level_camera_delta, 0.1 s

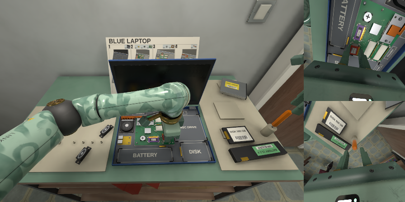R 468 327 278, 1 100 0, 54 0 84, 34. L 56 462 248, 0 100 0, -10 0 99, 26. Base. Head -1 47. Camera 508, 0 73 68, 100 0 0

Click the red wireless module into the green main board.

R500500500 L500509500500509499474 B500500500 E499500
